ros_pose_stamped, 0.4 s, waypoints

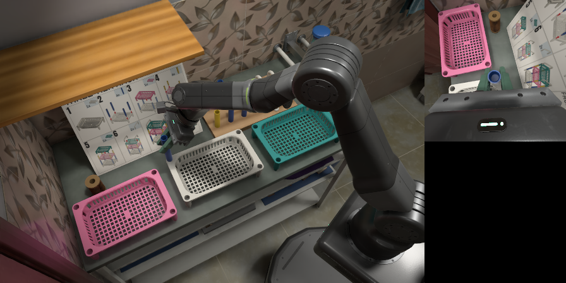R 679 227 158, 30 55 -78, 88 -48 0, 19. Camera 189 515 1000, 38 -40 -83, -74 -67 -2
pose: {position: {x: 0.6787, y: 0.2272, z: 0.1581}, orientation: {x: -0.810, y: -0.482, z: -0.286, w: 0.171}}
gripper: {position: 0.0192}

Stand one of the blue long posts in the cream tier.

pose: {position: {x: 0.6775, y: 0.2283, z: 0.1421}, orientation: {x: -0.812, y: -0.483, z: -0.282, w: 0.170}}
gripper: {position: 0.0006}
